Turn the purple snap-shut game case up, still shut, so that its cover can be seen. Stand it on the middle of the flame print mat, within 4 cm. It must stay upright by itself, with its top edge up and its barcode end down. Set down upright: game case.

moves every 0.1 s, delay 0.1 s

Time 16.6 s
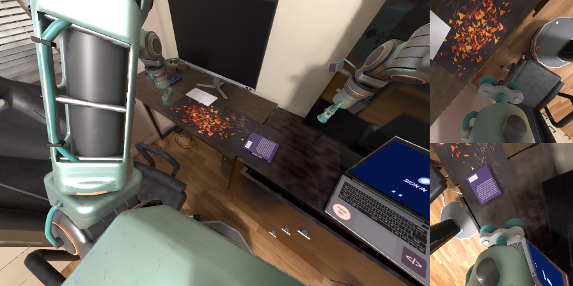C554 R594584340491598515575496566040e586504257 L454590371509599505483507402040e473499306

hold
L503501499500499500500
L507502498500498500500
L516504496500496500500
L525506493499493500500
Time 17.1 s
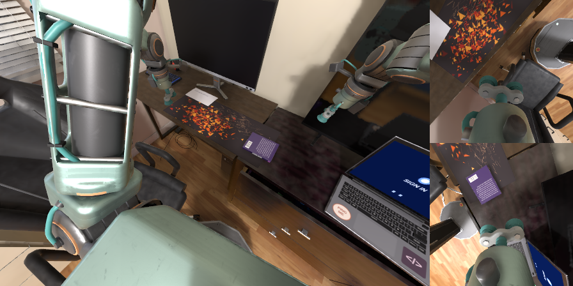C554 R594584340491598515575496566040e586504257 L456591370509599505486507401040e474499305

L535509490499489501500
L543512488499487501500
L548515487499486500500
L549516487499485500500e513501489
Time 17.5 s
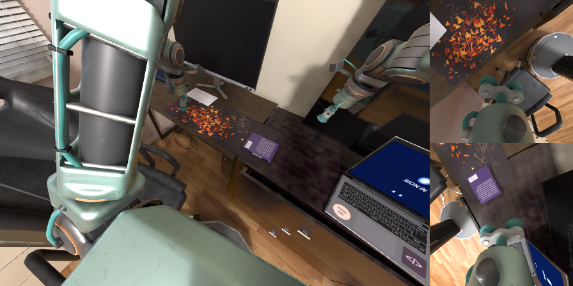C554 R594584340491598515575496566040e586504257 L472596366507600505502505400040e482500301

L549517487499485500500e502497492
L549517487499486500500e495496496
L547516487499486500500e493498502
L548517487499486500500e493500508
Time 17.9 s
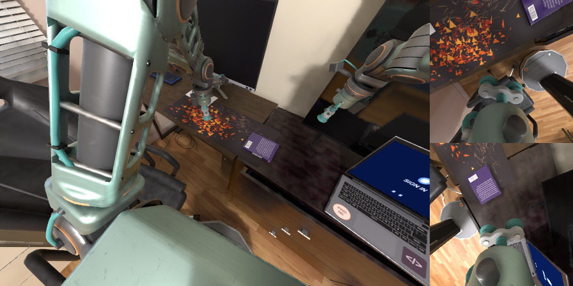C554 R594584340491598515575496566040e586504257 L494603360505600505523503403040e485500297

L549518487499486500500e495504514
L549519487499486500500e497508518
L549520487499486500500e500513521
L547520487499486500500e505517522
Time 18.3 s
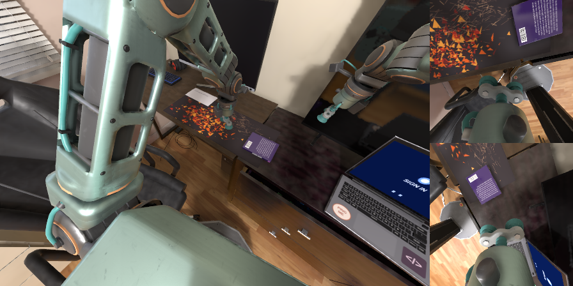C554 R594584340491598515575496566040e586504257 L514611355503600504544502410040e483502303

L548521486499486500500e511521522
L548521487499486500500e514525523
L547522487499486500500e516529524
L547522487499486500500e518533522
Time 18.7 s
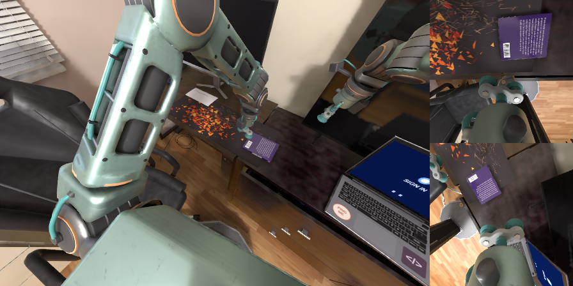C554 R594584340491598515575496566040e586504257 L535620349502600502562501421040e487511312

L546522487499486500500e520538521
L545522487499487500500e522544520
L540520489499488500500e522543515
L533518490500490500500e521537508
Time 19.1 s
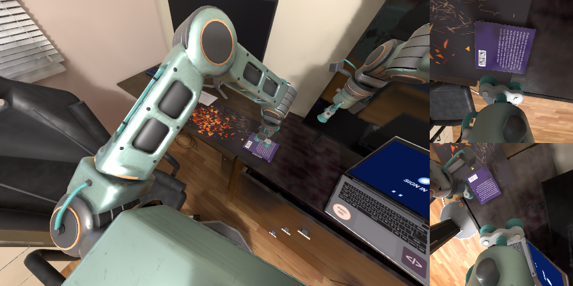C554 R594584340491598515575496566040e586504257 L555629344501600500576500435040e495527322

L525514492500492500500e518528502
L516508495500495500500e512518500
L508504498e507510500
hold
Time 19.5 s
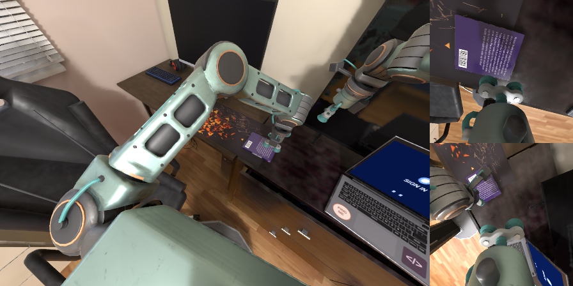C554 R594584340491598515575496566040e586504257 L564634341500600500583500444040e503540323

L500500500
hold
L500500500500500500460
L500503501
L501507502
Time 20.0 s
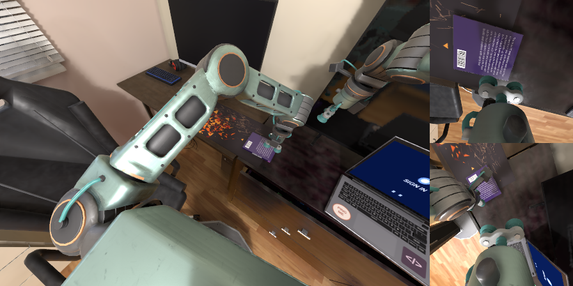C554 R594584340491598515575496566040e586504257 L565635341500600500583500444040e504541324

L503514503e503517505
L505522505e505528508
L505526506e506531507
L504526505e506530505
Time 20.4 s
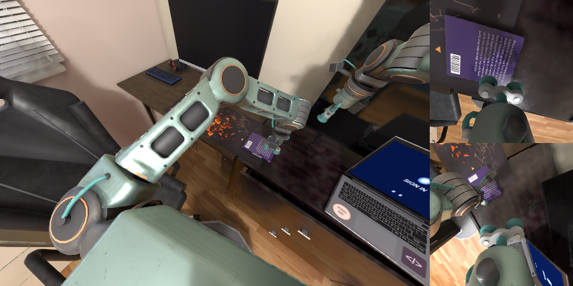C554 R594584340491598515575496566040e586504257 L566642343500600500583500444000e505548325

L503522503e503524504
L501516501e503518502
L500510500e501512502
L500506500e500509502
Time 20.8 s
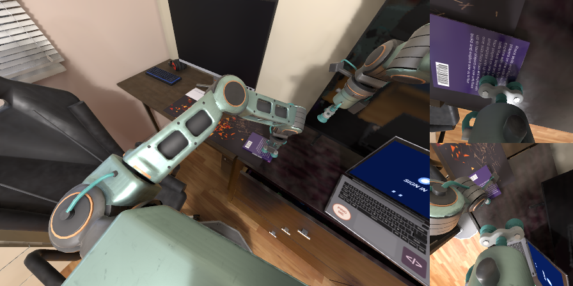C554 R594584340491598515575496566040e586504257 L567650344500600500583500443000e507558327

L500504500e499506502
L500502500e499505502
hold
hold
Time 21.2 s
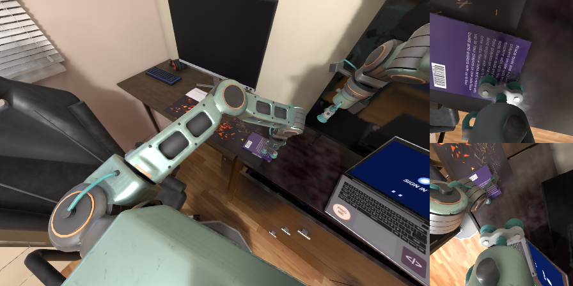C554 R594584340491598515575496566040e586504257 L567652344499600500583501444000e507561327

hold
hold
L500497500499500498500
L500492500498500497500
L499485502496499494500
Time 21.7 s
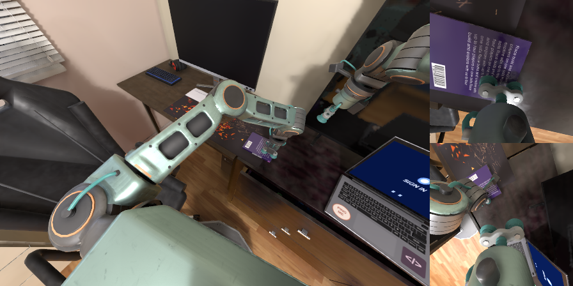C554 R594584340491598515575496566040e586504257 L567652344500600500583500443000e507561328

L497481505494498491500
L494478509492498488500
L490476513490497485500
L485477516489497484500
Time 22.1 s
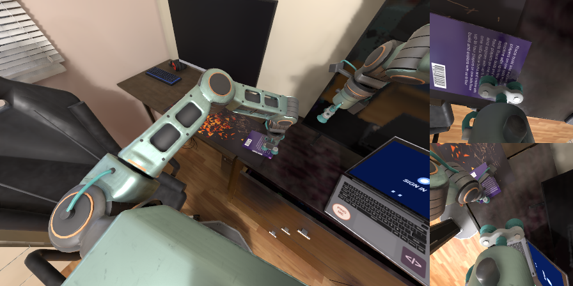C554 R594584340491598515575496566040e586504257 L566644346511599493583487446000e497557335

L481479519489497483500
L477481523490497483500
L474481525490497483500
L472482527490497483500
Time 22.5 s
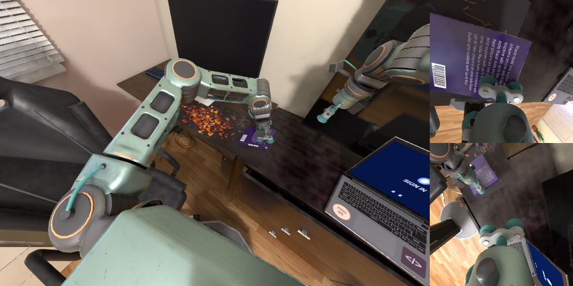C554 R594584340491598515575496566040e586504257 L558635354534592480579461453000e474557346

L469483529490498483500
L466484530490498483500
L465484530491497483500
L464485531491497483500
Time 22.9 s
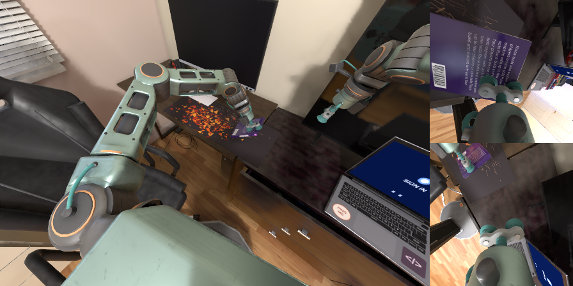C554 R594584340491598515575496566040e587504257 L545628366555578470569437463000e451562351

L463486531492497483500
L463488531492497483500
L462489530492497482500
L463492528492497482500
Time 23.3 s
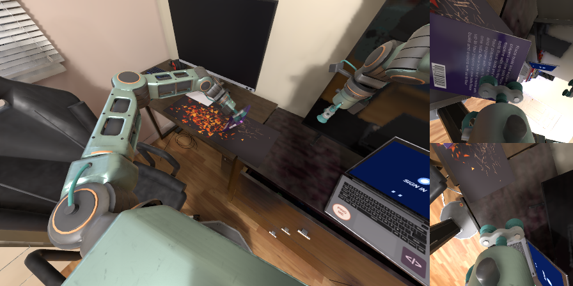C554 R594584340491598515575496566040e587504257 L529622380574558465553419475000e433568350

L464493528492497482500
L466497525492497482500
L468501522492497482500
L470503520492497482500
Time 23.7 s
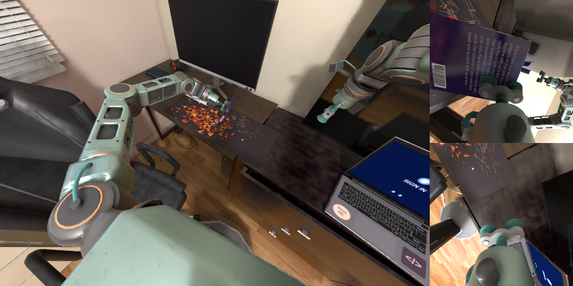C554 R594584340491598515575496566040e587504257 L514619392587534464531406487000e423578348

L473504516493498483500
L478504512494498485500
L484503508496498487500
L491502504497498490500
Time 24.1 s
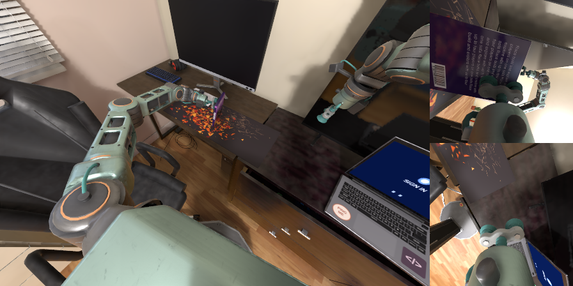C554 R594584340491598515575496566040e587504257 L501620399593509465509400497000e421590346

L495500501498499494500
hold
L500500500499500498500
L501500499
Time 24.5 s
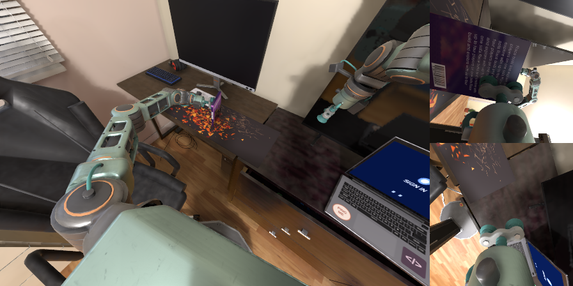C554 R594584340491598515575496566040e587504257 L498621400594500466500400500000e421594345

hold
hold
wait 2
L501499499
L502498499
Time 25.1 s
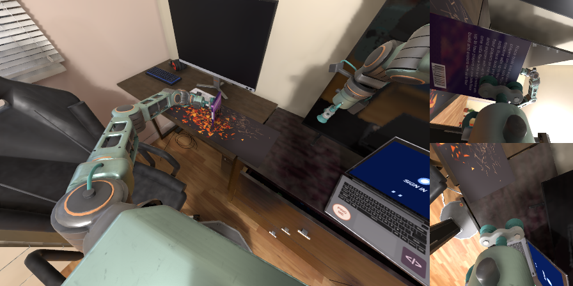C554 R594584340491598515575496566040e587504257 L498621400594499466499400500000e421595345

hold
hold
hold
L500501500
L500502500
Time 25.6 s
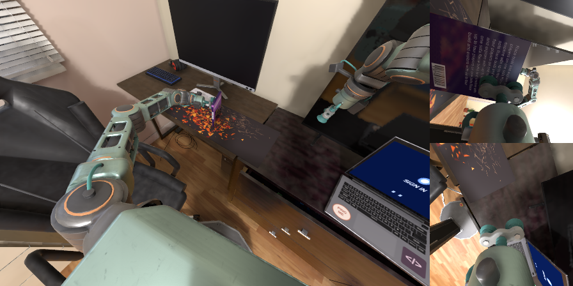C554 R594584340491598515575496566040e587504257 L499621400594499466499400500000e421595345

L501503499
L501504499
L500504499
L500503499
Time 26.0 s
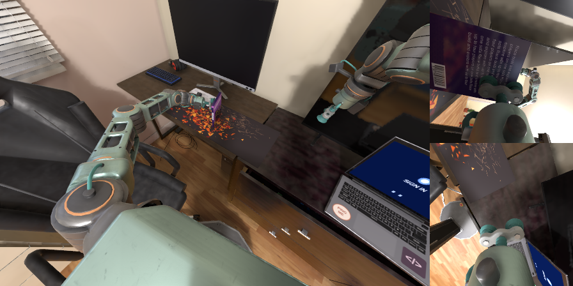C554 R594584340491598515575496566040e587504257 L499622400594499466499400500000e422595345

L500503500
L501503500
L501499500
L500499500
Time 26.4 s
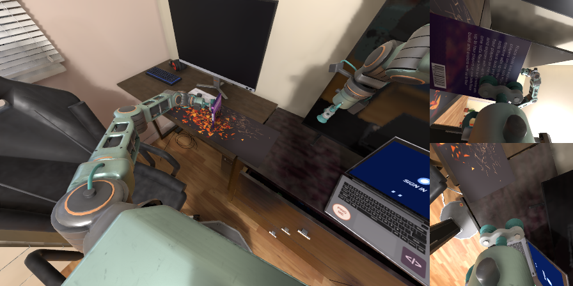C554 R594584340491598515575496566040e587504257 L499623400594499466499400500000e422596345

hold
hold
hold
hold
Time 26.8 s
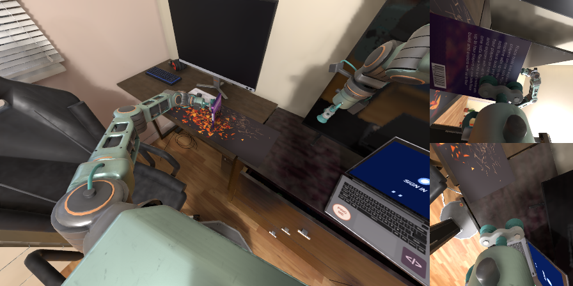C554 R594584340491598515575496566040e587504257 L499623400594499466499400500000e422596345

L501500500500500500530
hold
hold
hold
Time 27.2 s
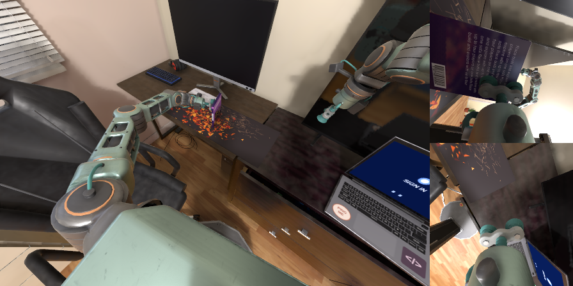C554 R594584340491598515575496566040e587504257 L499623400594500466500400500000e422595345

hold
hold
hold
L498499500
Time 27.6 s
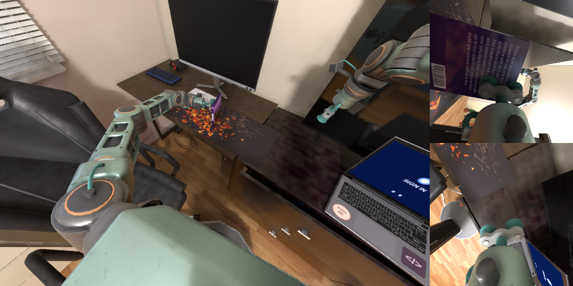C554 R594584340491598515575496566040e587504257 L499623400594499466499400500040e422596345

L496499501
L491499503
L486499504
L475496505
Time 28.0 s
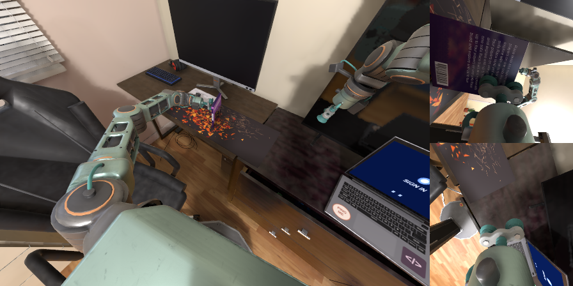C554 R594584340491598515575496566040e586504257 L496623401594499466499400500040e422595345

L465491505
L464488503
L469489501
L479491501
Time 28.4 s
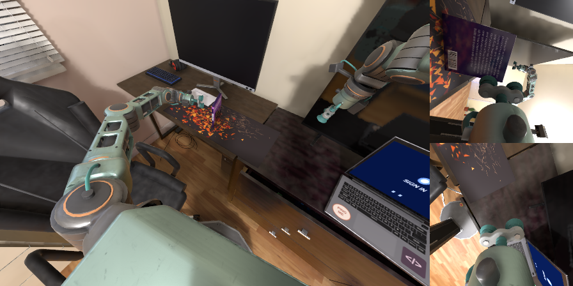C554 R594584340491598515575496566040e587504257 L482619403594499467499400500040e417592344

L487494500
L494497500
hold
hold
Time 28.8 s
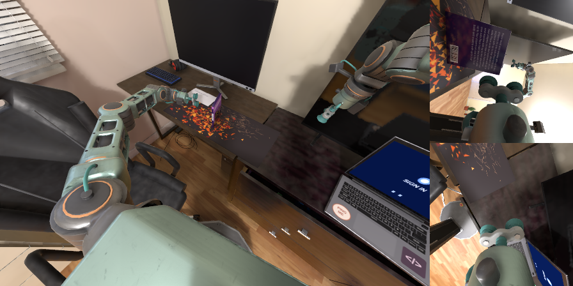C554 R594584340491598515575496566040e587504257 L477617403594499466499400500040e413590343

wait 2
L500500500
L499501500
hold
L500500500
hold
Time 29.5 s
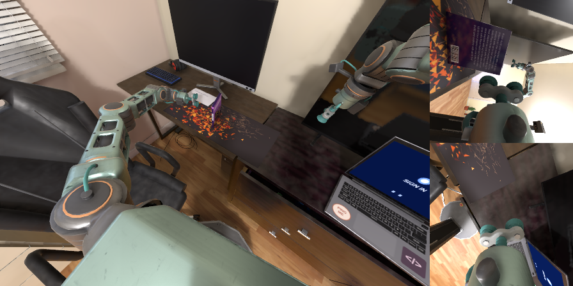C554 R594584340491598515575496566040e586504257 L477617403594499466499400500040e414591343

hold
hold
hold
hold
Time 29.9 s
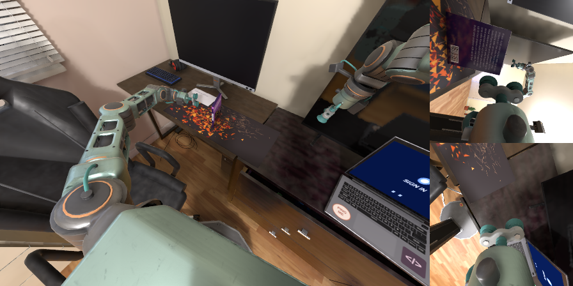C554 R594584340491598515575496566040e586504257 L477617403594499466499400500040e414591343

hold
hold
hold
hold
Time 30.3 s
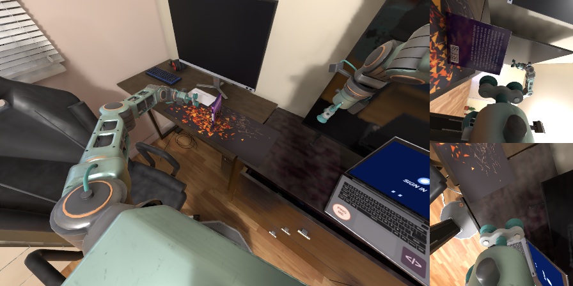C554 R594584340491598515575496566040e586504257 L477617403594499466499400500040e414590343

done
